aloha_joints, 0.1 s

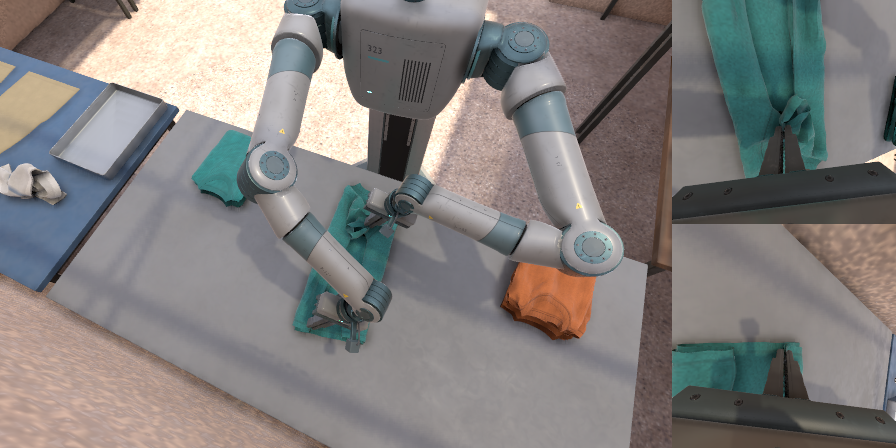R joints 91 -5 -122 66 79 -87 71, 705 -43 28, 24 -53 -82, 0 -84 54, 3. L joints 78 33 -101 135 67 -63 104, 384 19 45, -4 -38 -93, 0 -93 38, 4. Torso joints 694. Base. Camera 793 110 979, -37 -18 -91, -32 95 -6
[1.367, 0.579, -1.761, 2.353, 1.175, -1.100, 1.815, 0.03, 1.582, -0.091, -2.131, 1.157, 1.387, -1.520, 1.233, 0.03, 0.694, 0.000, 0.000, 0.000]

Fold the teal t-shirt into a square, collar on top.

[1.368, 0.586, -1.763, 2.355, 1.176, -1.099, 1.810, 0.05, 1.582, -0.093, -2.130, 1.155, 1.386, -1.520, 1.232, 0.04, 0.694, 0.000, 0.000, 0.000]
